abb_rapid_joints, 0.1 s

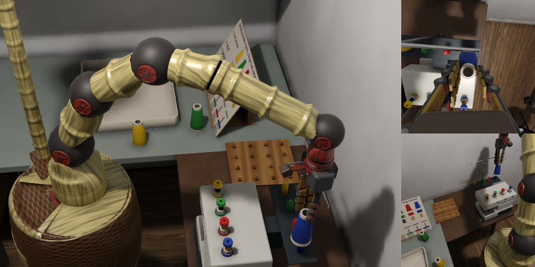R joints 46 24 17 69 0 71 -31, 504 -480 371, -2 1 -100, -25 -97 -1, 33. Torso joints 253. Base. Camera -168 -1185 1521, 33 65 -69, 89 -46 0
MoveAbsJ [45.5,24.1,16.6,68.7,0.1,71.5,-31.3], vmax, fine, tool0;
g_MoveTo 33.2;
Set_torso [253.4];
Set_base [0.0,0.0,0.0];

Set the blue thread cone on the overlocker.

MoveAbsJ [45.4,24.6,16.4,68.1,0.3,71.1,-31.2], vmax, fine, tool0;
g_MoveTo 29.4;
Set_base [0.1,0.0,0.0];
